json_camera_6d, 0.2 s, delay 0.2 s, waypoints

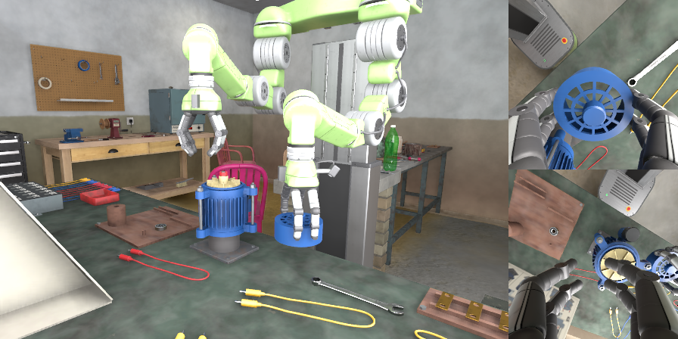R -129 -50 829, -1 98 19, 98 4 -18, 39, tips 18 -31 147, 18 25 147, -18 25 147, -18 -25 147. L 100 124 752, -1 98 19, 14 19 -97, 95, tips 20 56 148, 18 -55 147, -18 -55 147, -18 56 147. Base. Camera 356, 1 -98 -18
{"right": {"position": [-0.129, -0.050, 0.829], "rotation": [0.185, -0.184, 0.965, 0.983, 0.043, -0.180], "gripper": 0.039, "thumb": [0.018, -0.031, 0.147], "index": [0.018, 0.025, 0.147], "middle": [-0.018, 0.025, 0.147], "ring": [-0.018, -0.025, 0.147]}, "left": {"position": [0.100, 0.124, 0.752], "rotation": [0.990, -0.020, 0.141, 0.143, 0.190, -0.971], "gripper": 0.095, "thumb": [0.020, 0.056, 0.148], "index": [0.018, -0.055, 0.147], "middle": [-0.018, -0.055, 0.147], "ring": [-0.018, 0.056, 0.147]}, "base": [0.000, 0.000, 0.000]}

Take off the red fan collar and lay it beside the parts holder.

{"right": {"position": [-0.089, -0.033, 0.791], "rotation": [0.190, -0.177, 0.966, 0.982, 0.043, -0.185], "gripper": 0.024, "thumb": [0.018, -0.020, 0.145], "index": [0.018, 0.016, 0.145], "middle": [-0.018, 0.016, 0.145], "ring": [-0.018, -0.016, 0.145]}, "left": {"position": [0.102, 0.181, 0.765], "rotation": [0.997, -0.004, 0.074, 0.073, 0.183, -0.980], "gripper": 0.080, "thumb": [0.019, 0.015, 0.143], "index": [0.020, 0.008, 0.129], "middle": [-0.016, 0.007, 0.130], "ring": [-0.016, -0.008, 0.130]}, "base": [-0.001, 0.000, 0.000]}
